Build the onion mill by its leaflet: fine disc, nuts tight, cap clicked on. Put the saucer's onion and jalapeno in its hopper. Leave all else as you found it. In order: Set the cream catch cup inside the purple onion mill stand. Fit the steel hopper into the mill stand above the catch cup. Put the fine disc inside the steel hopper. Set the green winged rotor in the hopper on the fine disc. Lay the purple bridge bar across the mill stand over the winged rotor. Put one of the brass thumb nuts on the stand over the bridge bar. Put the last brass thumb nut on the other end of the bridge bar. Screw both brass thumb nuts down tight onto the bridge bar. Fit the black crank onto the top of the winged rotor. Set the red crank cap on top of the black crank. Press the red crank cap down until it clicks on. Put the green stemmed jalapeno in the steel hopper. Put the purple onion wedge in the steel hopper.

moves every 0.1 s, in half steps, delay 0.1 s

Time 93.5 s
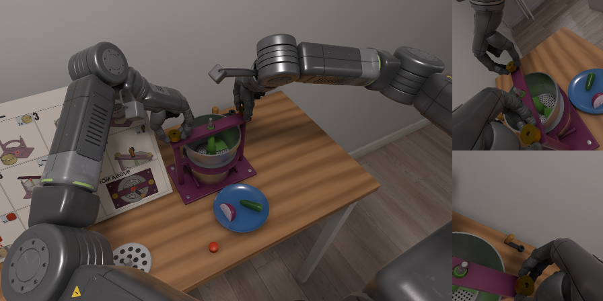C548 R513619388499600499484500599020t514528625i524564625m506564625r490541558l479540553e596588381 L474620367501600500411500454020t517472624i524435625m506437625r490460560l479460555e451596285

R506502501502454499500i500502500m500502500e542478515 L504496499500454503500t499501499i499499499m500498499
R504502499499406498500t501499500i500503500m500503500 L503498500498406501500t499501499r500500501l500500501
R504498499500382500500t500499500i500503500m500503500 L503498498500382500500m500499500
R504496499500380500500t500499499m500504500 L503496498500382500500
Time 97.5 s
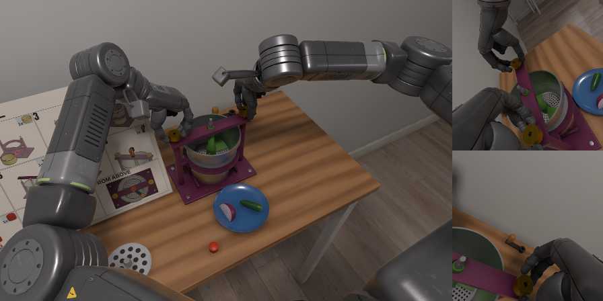C548 R514620388501600499463501593022t509529624i522571625m505560623r490543556l478542551e598583382 L474620367499600500424499435025t517475624i524435625m506435625r490458556l478458551e450595283

R499496496501382502500t503503499i500499500m500502500 L505498496502384499500
R502498499501386502500t503503499i500497500e559506507 L504496499502388499500
R502498499500390503500t503503499i500496500 L503498500502392499500t500499500
R500496497500394503500i500496500 L502496499500394500500t500498499
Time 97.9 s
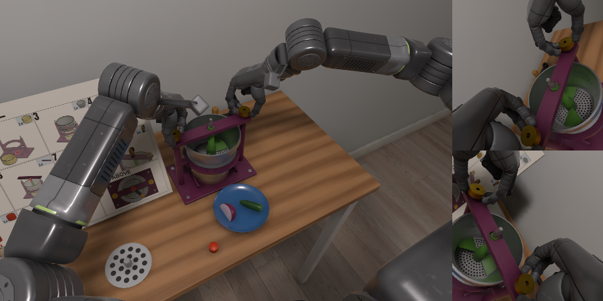C548 R514620388501600500409501542023t512529623i522571625m505563623r490543556l478542551e613585384 L474620367500600500488500401026t517476624i524434625m506434625r490458556l478458551e446594272

R501498494498392501500t501503499 L502498499500392500500
R500498490500390500500t500503499i501492499m500499500 L503496500500392500500t501497499
R502498483499388498500t499502500i502490498 L503496498500390500500
R503498478497400500500t501499501i505493499m501500502r500497510l501497509 L502494496500404500500t499500500i500502500m500502500r500501510l501503508
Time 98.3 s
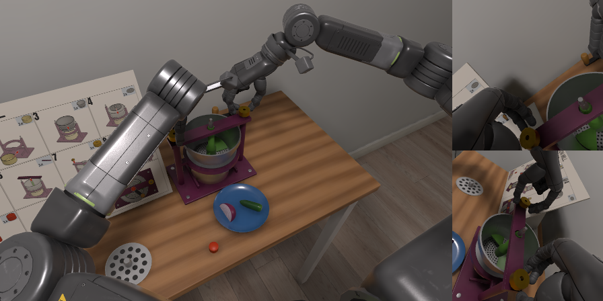C548 R513620391500600502403500476021t514532623i518574626m505563623r490543556l478542551e612587384 L474620367500600500555500416027t516477624i524434625m506434625r490458556l478458551e448593279

R506498472496436498500t501498502i506489500 L502494493498442501500t499497500i500499500
R511496466496486498500t501499500i507498499m501502501l500499506e492500499 L504494492498494501500t500491499i500502500m500504499r500500505l500501505
R515498465496542495500t501508498i506495498m501498499r500501500l500501500e533496507 L505494491498550501500t501483497i499505499m500506498r500500497l500499498
R515498465496580495500t502515496i506492498m500494498r500500497l501500497e553490509 L504494492500588500500t501482495i499506498m500506497r500500497l501500497
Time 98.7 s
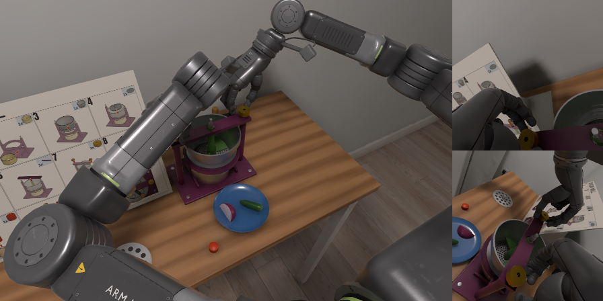C548 R512620392498600502413499451021t515531624i517572626m506563624r490540565l478539559e605588383 L474620368500600500576500435025t515476624i524436625m506437625r490459564l479461558e452594287

R511496468495596497500t502514496i506489498m500493498r500500497l501501497e549484507 L499496493500604500500t500483496i499506499m500508497r500500497l501499498
R507498474494596499500r500500497e528488503 L498496497500604500500m500509496r500500497l501499498
R503498478494596499500t504508497r500500497l500500498e506490501 L496496498500604500500m500510496l500500498
R498498481497600500500r500500497l500500498 L496496498502606499500t498486496r499500497l500500498e490496472
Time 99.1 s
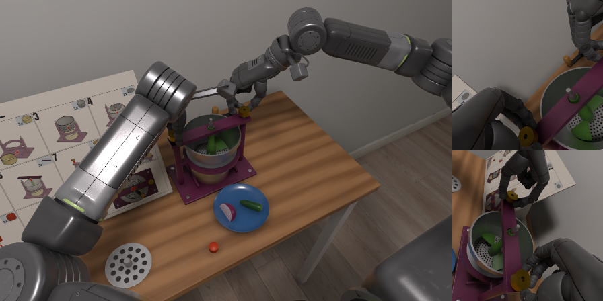C548 R515620390499600501401499513012t510538622i522574626m506556622r490541561l479540556e615585384 L475620367500600499521499402019t517472624i523439624m506437625r491459560l479460555e447594276

R496498485497604500500t507509498l500500498 L496496498502608499500l500500498
R494498487500610500500i500492499r500501497l500501498 L494496499502612499500
R493498491500612500500t508507498i499497499l500501498 L494496502502614499500r500499498l500499498
R491496492500618500500t508504499i499498500m500501501l500501498 L494496502500620497500
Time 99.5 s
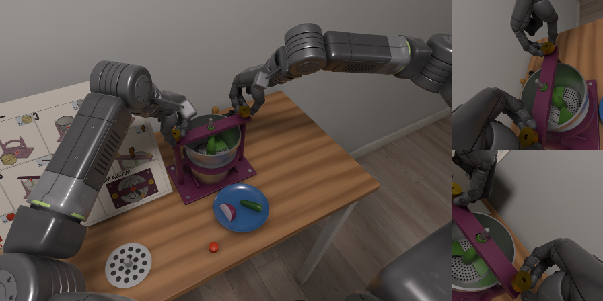C548 R515620389500600500432500573009t509538622i524568625m506556622r490541558l478541553e611582384 L475620366499600499452499412019t518472624i523440624m507437625r490460558l479460552e446594273

R491496495500618500500t507502500i500499500m500502501r500501499e396488476 L494496502500620497500t497488497i500503499m499507498
R491496495503584500500t503502500i501500500m500501500r499500500l500500501e421490478 L495496504502584496500t498496499i500501499m500503499r500500501l500500501
R490496497503534500500t500502500i501501500r500500501e463492489 L497494505503534498500t499500500i499500500m500499500r500501501l500501501
R492498499503468500500t502501500i500502500m500501500e523498507 L498496504502466499500t499501500i499499500
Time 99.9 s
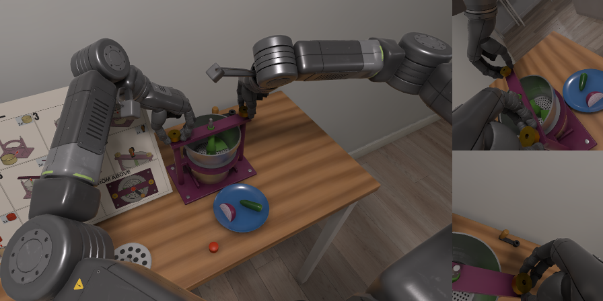C548 R515620388500600499489501599012t506535622i524568625m505557623r490541557l478541552e595581381 L475620366500600499409500458020t520473624i524438624m507437625r490459557l478459552e451594286

R494498499501416502500t503500500i500503500m500502500 L497496502501414502500t498502500i500499500m500498500
R495496497501388502500t504499500i500503500m500503500 L497498500500388500500t498502500i500499500m500497500
R496496495501384502500t505497500i500504500m500505500 L500496497502386499500
R498496494501386502500t505497500i500501500e572512509 L503496498502388499500
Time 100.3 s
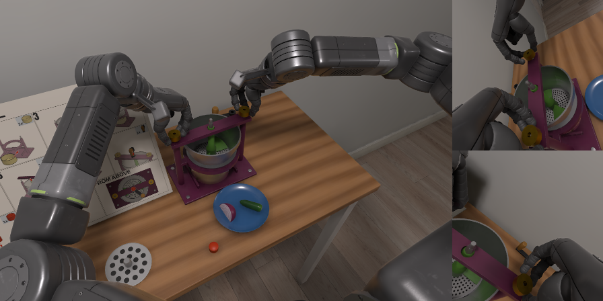C548 R514620388501600499441501581016t505534622i524571625m505560622r490541558l478541553e604581383 L474620367499600499442499418026t518476624i523436625m507434625r490460558l478460552e448594278

R499498496501392502500t506498500i500499500m501503500e553502506 L503496498502392499500
R500496497500394503500t505500500i500497500 L502496499502394499500
R500496497500394503500i500496500 L502498499502394499500t499499500i500497500m500498500r500500503l501500502
R501496494498396501500t501502500m500499500 L502496499500396500500
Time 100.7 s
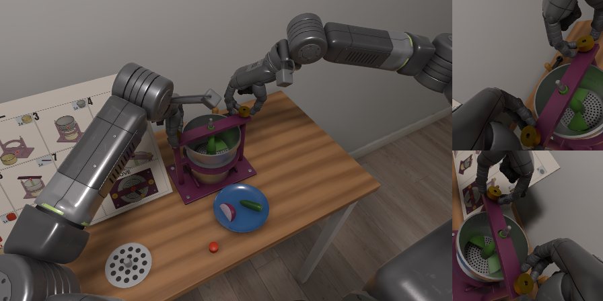C548 R514620389501600500403501523024t510530622i523575626m506564623r490541558l478541553e615583385 L474620367500600500509500400027t518476625i523436625m507433625r490460558l478460552e445592272

R501498489498392501500t500503500i501491499m500498500 L503496498500394500500t499499500r500500503
R503498482500388500500t498502500i502489499 L502494496500392500500l500500502
R506496475497404500500t504499502i504492499m500501503r500499508l501498507 L502494496500410500500t499498499i501504500m500505500r500500506l500501505
R506496469496442498500i506487499 L503494495498448501500
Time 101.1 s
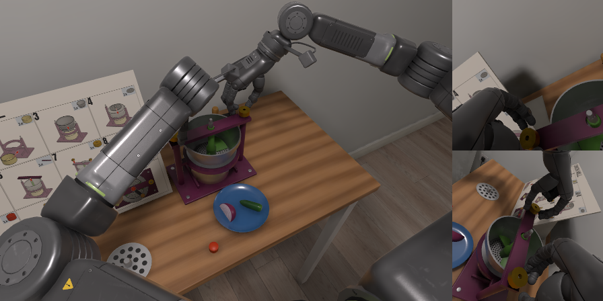C548 R513620392498600502409499458021t510533622i517575626m506562623r490541558l478541553e609587384 L474620367501600500571500429030t516477625i523433625m507432625r490460561l478460555e449592282

R511498466496492495500t504500501i506496499m501503502l501499504e496498498 L505494493498500501500i500499500m500499500
R515498465496544495500t502508498i506493498m501498499r500500499l500500499e535494505 L505494491498554501500t500492499i499499500m500499499r500499500
R518498468496580495500t502515495i506490497m500494497r500500497l500500497e555488508 L504494492500592500500t501486497i499502499m499502498r500500497l501499498
R512498470495596497500t502514495m500493497l501500497e551482506 L502496493500606500500t501481496i499506498m499507498
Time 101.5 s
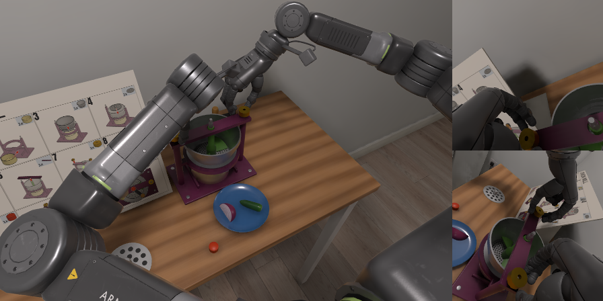C548 R513620391499600502406499466018t515536623i517574626m506562624r490540564l479539558e608586384 L474620367500600499565499424026t516475624i523435625m507434624r490460566l479461559e450592285

R506498475496596498500i505486498r500500497l501501497e528480503 L500496497502604499500r500500497l501500497
R502498480496598498500r500500497e506486501 L497496500502604499500i500505499m500506498r500500497l500500498
R499498483497600500500t506509497l500500498 L496496501502606499500t499486496i500505499m500508498r500500497l500500498e491498476
R496498485497604500500t507510497i500490498r500500497l500500498 L496496501502606499500t499485496r500500497l500500498
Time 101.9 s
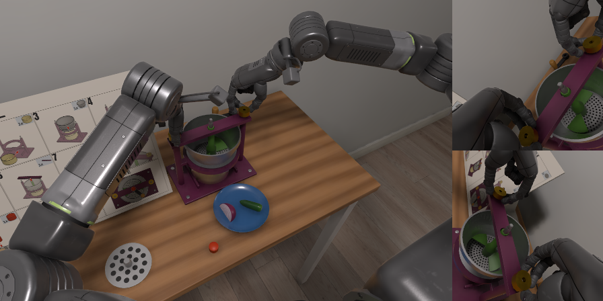C548 R515620389500600501405500531011t510538622i523572626m506557622r491540561l479540555e616583384 L475620366499600499502499400019t517471624i523438624m506436624r490460562l479460556e446592273

R496496488498606501500t507508498i500494498l500500498 L497496502502608499500r500500497l500499498
R493496491500610500500t508507498i499497499r499501497l500501498 L497496502500610497500l500499498
R491496492500616500500t508506499i500499500m500501501e407482482 L497498502500618497500t498484495r500499498l500499498
R491496495503618500500t508506499l500501499e392484474 L497496502502620496500
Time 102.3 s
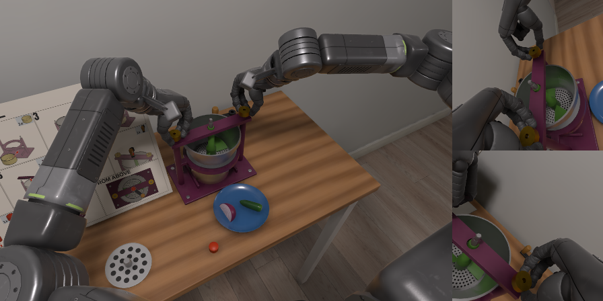C548 R515620388500600499447501585010t509537622i523569625m506556622r490541557l479540552e608580384 L475620366499600499436498423019t518472624i524438624m506437625r490460558l479459553e447593275

R492496496503586500500t509506499r500501499l500501499 L498496504502586496500
Rt507504499i500497499m501503501 L498496504503542498500t497484495r499499499l500499499
R493496501503512500500t508503500i500498500m501504502r500502499
Rt508501500i500499500
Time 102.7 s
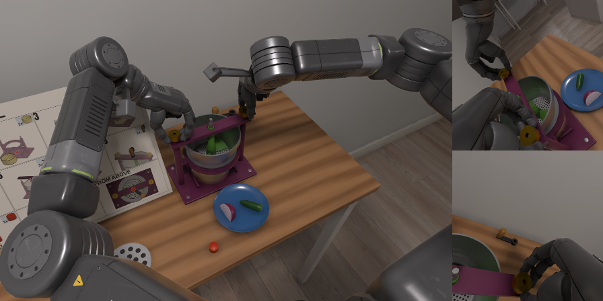C548 R515620388500600499491501600012t508535623i524568625m506557622r490542556l478542551e594579380 L474620366500600500408500461019t519471624i524438624m506436625r490459557l478458552e451592287

Ri500501500r500501501l500500501 Lt495485495r500499499
R500500500500500500500r500500501 L500500500500500500500
Rt506504500i500500499
Ri500499500r500499501
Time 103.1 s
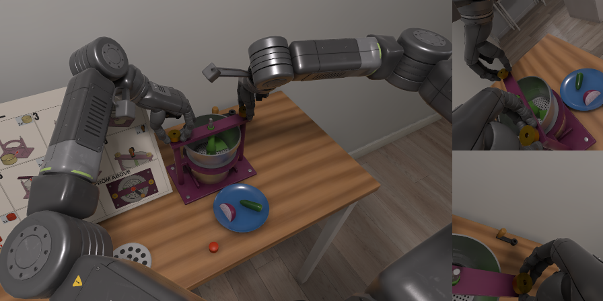C548 R515620388501600499491501600017t510532623i524568625m506560624r490543557l478542552e594578380 L474620366500600500408500461019t518471624i524437624m506436625r490458556l478458551e451592286

L500498503
R502498499500500500500t504504499l501499501 L502498499
Rm500500499
Rt503504499
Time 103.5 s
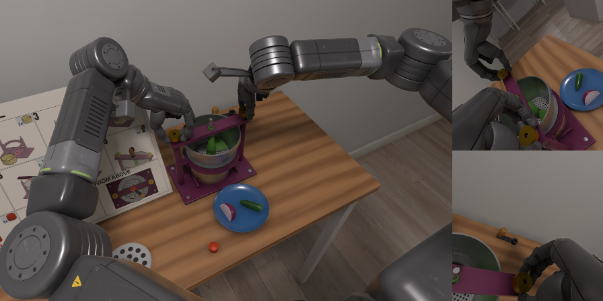C548 R515620387501600498490502599016t511533623i524568625m506561624r490542558l478541552e594578381 L474620365499600500408500461019t517470624i524438624m506435625r490458556l478458551e451592286

L501498502t497486496m500509496r500499500
Rm500499500
R502498499500500500500t502503500 L502498499
hold
Rt502504500m500498500
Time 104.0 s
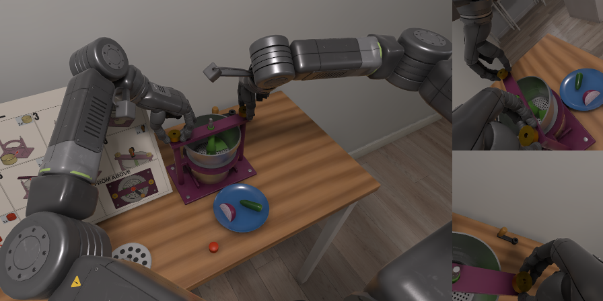C548 R515620387501600498490502599016t511533623i524568625m506561624r490542558l479541553e594578381 L474620365499600500408500461019t516471624i524438624m506435624r490457556l478458551e451592286

Ri500498499
R500498500t501503500i500499500 L501498502t499491498i499503500m500506498
R496498501504500502500t500500499m500500499 L501496504500498500500t500498500i500501500m500501500
R491496502505488503500t500499499i500501500m500501499 L499496508500482500500t500501500i500499500m500499500
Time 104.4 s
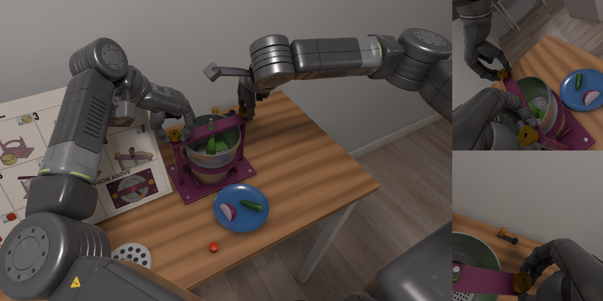C548 R515620387501600498490502599016t510533624i524569625m506560624r490542558l479541553e594578381 L474620365500600500408500461020t516471624i524438625m506435625r490457556l478458551e451592286

R493496501504446505500t501498500i500502500m500502500 L499496508500442500500t500501500i500498500m500499500
R496496501500404503500t502498500i500503500m500503500e577506520 L499498506500402500500t499501500i500498500m500498500
R499496498500384503500t503498500i500503500m500503500 L503498500500386500500t499500499
R502498499501386502500m500503500 L505496496502386499500t499500499i500500499
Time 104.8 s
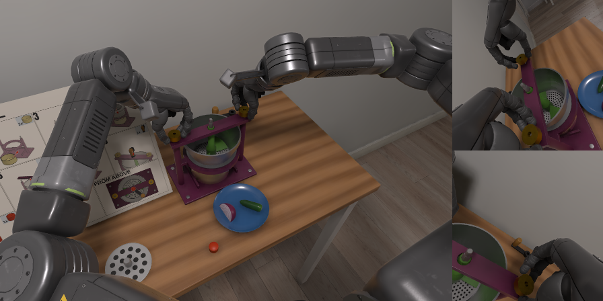C548 R514620388500600499461501592022t509529624i524570625m506563624r490542558l479541553e601579382 L474620367499600499425499433025t516474625i524435625m506434625r490457556l478458551e448593280

R503498498501392502500t502500500i500499500e566510509 L505498496502392499500
R503498500501396502500i500497500 L504496499502394499500
R504496502498398501500i500497500e525506503 L503498500500398500500
R502498499498396501500t500501500i500495500 L503496500500398500500
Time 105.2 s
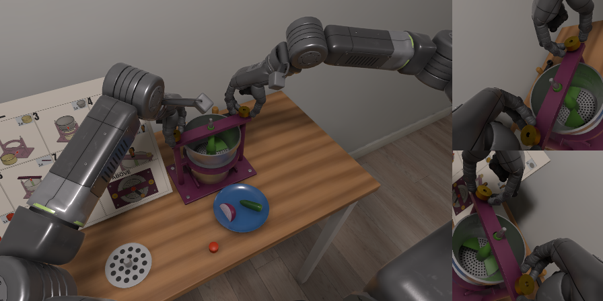C548 R514620388500600500406500535027t511528624i523573626m506566624r490542558l479541553e614581384 L474620366500600500496500400026t515475624i524435624m506433625r490457556l478458551e445592272

R502498493498396501500i501493499m500499500 L502496499500398500500
R502498486500394500500t499500500i501491499 L503496498500394500500t501498500
R504498479499390498500t503499500i503493498m500502501r500499502l500499502 L503496498500392500500t501500500i500497501r500501502l500501502
R506498475496410498500t504502501i504490499m500498501r500498508l500498507 L503494495501416502500t501500500i500501501m500504500r500503510l501503508
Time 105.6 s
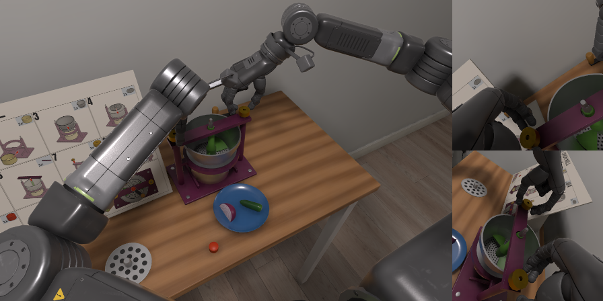C548 R513620391499600502404500471027t511528624i519576626m506565624r490542558l479541553e612585384 L474620367501600500560499420028t514476624i524435624m506433625r490457556l478458551e447591279

Rt503500501i506495500m500501501 L503494495
R513498464495504497500t502505499i506496499m501499499r500500504l501500503 L504494492498512501500t501499500i500504500
R517498463496554495500t501512496i506493498m501496498r500501498l501501498e543492506 L505494491498564501500t501494500i499499500m500499500r500500501
R517498466496586495500t502517495i506490498m500493498r500500497e555480508 L504496492498596501500t501488498i499501499m500502499r500499498l500499498
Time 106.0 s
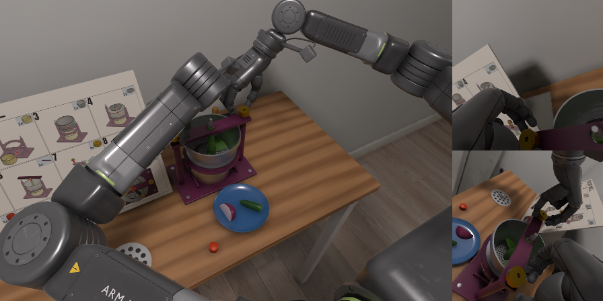C548 R512620392498600502411499455023t515531624i517574626m506565624r490540565l479539559e606586384 L474620367500600500574500432026t515478624i524436625m506436625r490460566l479461559e451591286

R512498470495596497500t501512496r500500497l501500497e545472505 L502496493500604500500t501483496i499504498m500505497r500500497l501500497
R506498475494596499500m500496499r500500497l500500498e522480503 L500498497500604500500t500485496r500500497l501500497
R501500482494598499500r500500497l500500498e503484500 L497498500502604499500t500486496i500506499m500508497r500500497l501500498
R498498484497602500500r500500497l500500498e476484499 L497498500502606499500r500500497l500500498
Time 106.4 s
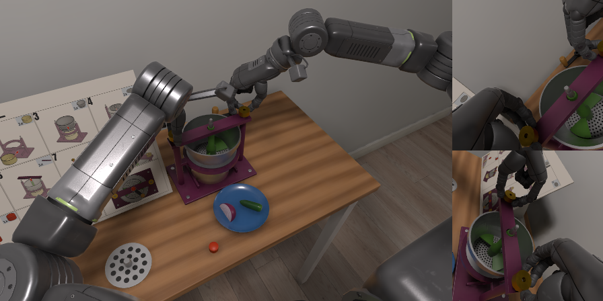C548 R515620389499600501401499517011t510538622i523570625m505558623r490540561l479539555e616582384 L475620366499600499516499401020t517471624i523437624m506435624r490460563l479461556e446591274

R494498487499606498500t507510497i500493498m500497499r500501497l500501498e453480496 L497496500502608499500r500500497l500500498
R494498489500608500500l500501498e435480493 L498496501502608499500t499486496i499504499r500500497l500500498
R493498491500612500500i499494499r499501498l500501498e419482488 L497496502500612497500
R492498493500618500500e403486481 L497498502500616497500r500499498l500499498
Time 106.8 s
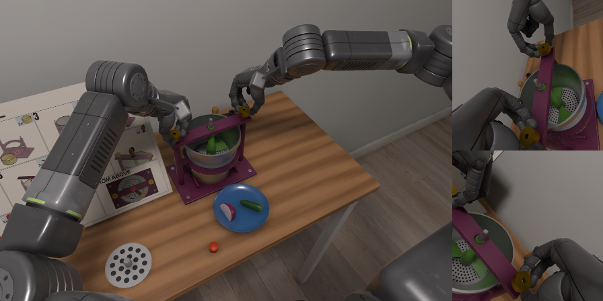C548 R515620389500600500435500576010t509537622i524568625m505557622r490541558l479540553e611578384 L475620366499600500448499415019t518472624i524439624m507437624r490460559l479461553e446592273

R491496495501612502500t506508498i499497499m500499500r500501499e402490476 L497496502500612497500t498489497i499502499m500505498
R492496496503574500500t502502500i500499500m501500500r501500500l500500501 L500496503502574499500t499497500i500501500m500501500r500500501l500500501
R493498498503522500500t502500500i501502500m500501500r501500501 L500496503500520500500t499501500i501500500m500499500
R494498499500456500500t503499500i501503500m500501500 L500496503498454501500t498501500i500499500m500498500
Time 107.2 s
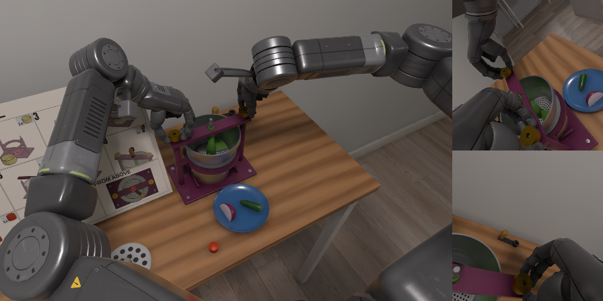C548 R515620388500600499489501599011t505536622i523568625m506558623r491541557l478541552e595576381 L475620366500600500409500459021t520473624i524437625m507436625r491459559l479460553e451592286

R493498498501408502500t504498500i500504500m500502500 L500498500498406501500t498502500i499499500m500498500
R495496497501384502500t504498500i500503500m500503500e590510520 L500498497500384500500e468496421
R498496494501384502500t505499500i500501500m500503500 L502498496502384499500
R499496496501390502500i500498500m500502500e566504509 L502496496502392499500
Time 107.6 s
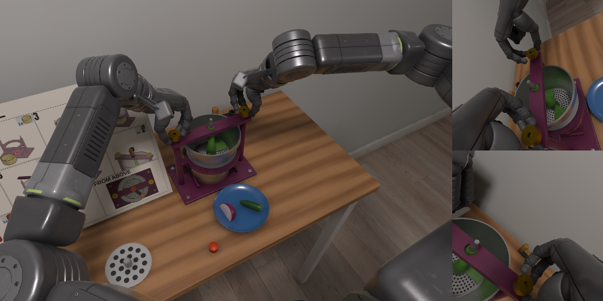C548 R514620388501600499438501578019t505532622i524572625m505560622r491541558l478541553e605578383 L474620367499600499445499416026t518476624i523436625m507434625r491460559l479460554e447592276

R499498496501394502500t505501500i500497500 L503498498502394499500t500499499i500500499
R499496496500398503500i500496500 L502498499500398500500
R499498496498396501500i500495500 L502498499500396500500t500499500
R499498496498398501500t503502500m500499500 L500496500500398500500
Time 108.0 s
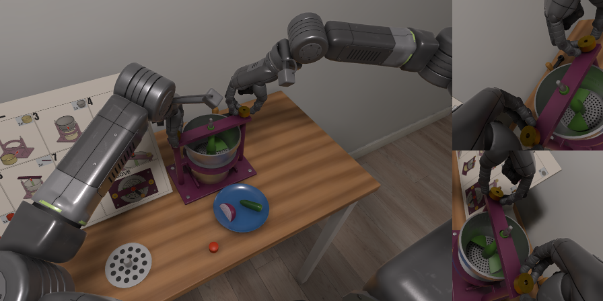C548 R514620388500600500402500520019t508532622i524568625m505563623r491541558l478541553e615580385 L474620367500600500511500401025t518475624i523436624m507434625r491460559l479460554e445590272

R501498494500396500500 L502496499500396500500
R502498493500390500500t502503500 L502496499500392500500
R502498493500410500500t507501501m501502501r499499508l501498506 L502498499500410500500t497500500i500500502m500502501r500500507l500501506
R504498492498450501500t507506500i499495499m501499501r499499505l501499504 L502498499t497501500
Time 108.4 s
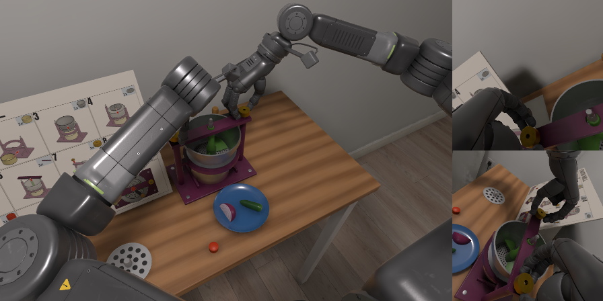C548 R513620389500600500411500454018t509532622i524568625m505563623r491541558l478541553e609585384 L474620367501600500571500430025t518475624i523436624m507434625r491460560l479460554e449589282

R505498493500506500500t506513497i499492498m501496499r499501500l501500500 L503498498498506501500t498499500i500497501m500499500
R505500493500560497500i499493498r500500497 L502498496498560501500t500493499i500500499m499501499r499500501
R505500493500594497500t504515496i499492498m500494498r500500497 L502498496500594500500t501487497i500503498m499504498r499500497l501499498
R505500493499604498500t504514496r500501497l500500498 L499496496500604500500t501483495i499507498m499507497r500500497
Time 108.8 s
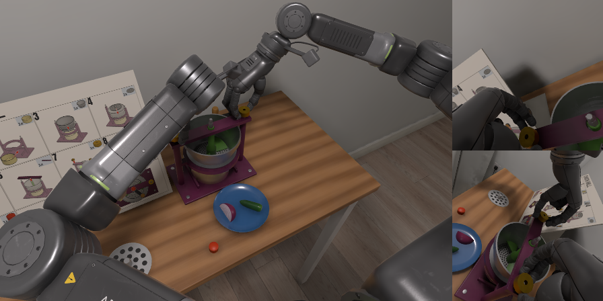C548 R514620389499600500407500464018t511532623i524567625m506563624r490541560l479540555e608586384 L474620367500600500563500423024t516474624i523435625m506435625r490460566l478461559e450590284

R504500492499604498500m500493498r500501497l500500498 L499496498500604500500r500500497l501499497
R502500493499606498500l500501498 L497496500500604500500m500508497r500500497l501500498e484492454
R501500494500606500500r500501498 L497496500502606499500t498486496l500500498
R501500494500608500500 L497496500503606498500r500500497l500500498
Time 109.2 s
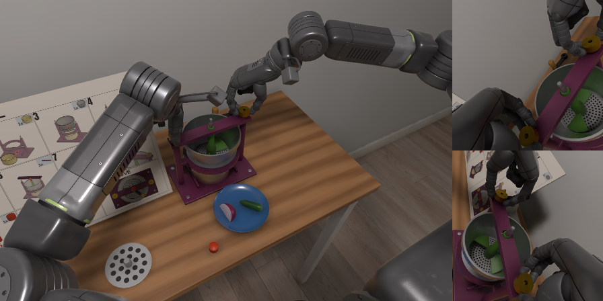C548 R514620388500600500405500531018t510532623i524567625m506563624r490542557l479541552e616581385 L475620366500600499500499400020t518472624i523437624m506436624r490460562l479460556e445590273

R499500496500610500500t504513496l500501499 L498496501503608498500l500500498
R499500496500614500500 L498496501502612499500t497485496m500507498r500499497l500499498
R499498498502620499500 L497496502502618499500
R499498498502618499500 L498496504502618499500r500499498l500499498
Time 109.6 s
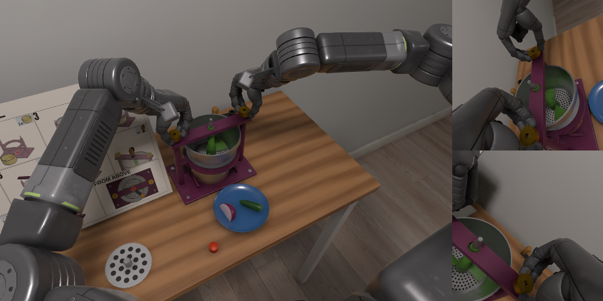C548 R514620388500600499448501585017t510532623i524567625m506562624r490542556l478542551e607578384 L475620366499600499435499424020t518471624i523437624m506436625r490459558l478460553e446591275

R499498498503584500500 L500496503502582499500
L501496504502538499500
R500498500503510500500t505515496i500494499r499501499 Lt495486496i500506498r500499499l500499499
hold
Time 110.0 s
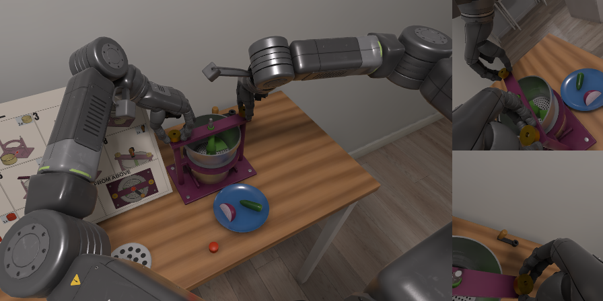C548 R514620388499600499491501600017t509531623i524566625m506562624r490542556l478542551e594577380 L474620366500600500408500461020t518471624i523436625m506436625r490459557l478459552e451591286

hold
R502498499500500500500 L502498499500500500500
hold
L501498502
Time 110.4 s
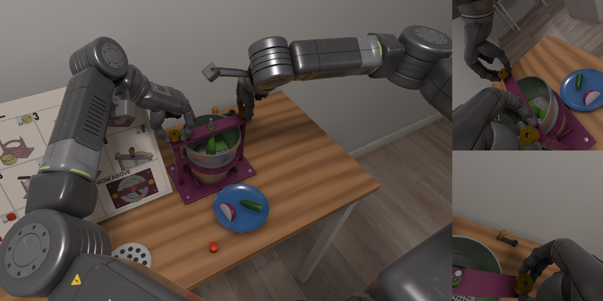C548 R514620387500600499491501600017t510532623i525566625m506562624r489543556l478542551e594577380 L474620366500600500408500461019t517471624i524437624m506436625r490458556l478458551e451591286

hold
Rt504513496i499495498 Lt496487496i499504499r499499499
R498498501t502506499i499498500m500497499 L501496504500498500500t498494499i499502500m500503499r500499500
R497498502501498502500t500499500i500500501m500501500 L499496506500496500500t500501500i500499500m500499500r500501500
R497498502503466500500t500499500i500501500 L499496506500464500500r500501500
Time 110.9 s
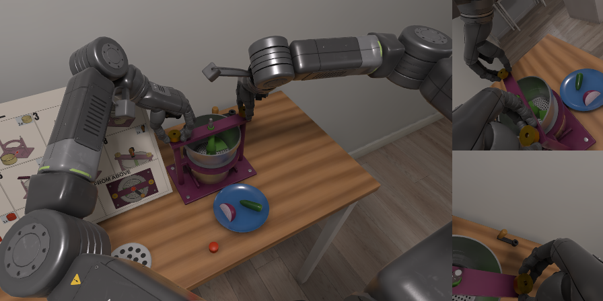C548 R514620387500600499491501600018t510531623i525566625m506562624r489543556l478542551e594577380 L474620366500600500408500461020t517472624i524437625m506435625r490457556l478458551e451591286

R500500503501422502500t500499500i500502500m500502500 L501498504500420500500t499501500i500499500m500498500
R503498500500392500500t501499500i500503500m500502500e589508521 L503496500501390502500t499501500i500499500
R504498499501384502500t501499500i500502500m500502500 L503496498503384500500m500498500
R504496499501390502500e573508511 L504496499502390499500
